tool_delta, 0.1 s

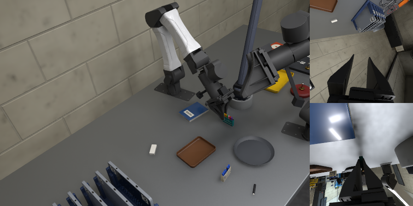R 169 772 843, 42 76 -49, 76 0 65, 9. L 182 483 609, -92 35 -14, -9 -56 -82, 40. Camera 792, -8 62 78, 99 14 0

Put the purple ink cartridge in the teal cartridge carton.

R501500501500501500515 L500500500500500500500
